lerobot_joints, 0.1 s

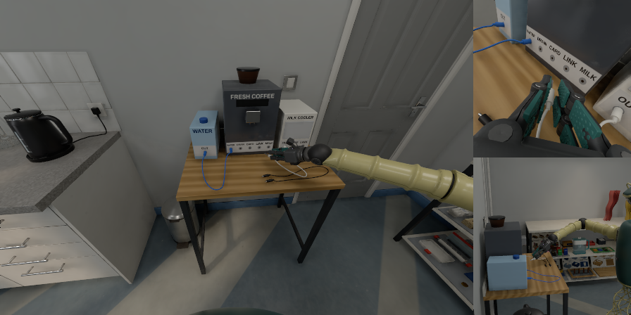R joints 95 63 80 114 70 21 22, 823 -188 81, 66 60 -44, 67 -74 0, 15. Torso joints 524. Camera 138 0 539, 82 0 -57, 1 -100 0
{"j1.pos": 94.5, "j2.pos": 63.3, "j3.pos": 80.1, "j4.pos": 113.5, "j5.pos": 69.7, "j6.pos": 21.4, "j7.pos": 22.0, "grip.pos": 13, "t1.pos": 523.5}

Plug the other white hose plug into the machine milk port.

{"j1.pos": 90.6, "j2.pos": 62.6, "j3.pos": 84.8, "j4.pos": 115.8, "j5.pos": 50.0, "j6.pos": 27.6, "j7.pos": 43.1, "grip.pos": 0, "t1.pos": 520.5}
